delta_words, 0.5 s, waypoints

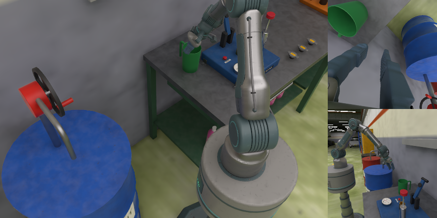R 122 979 1154, -37 91 19, -39 3 -92, 35. Camera 1242, 1 78 63, 100 -1 0

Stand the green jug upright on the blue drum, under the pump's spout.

R right 54 down 50 away 71 tipaway 2 cw 4 tipleft 5
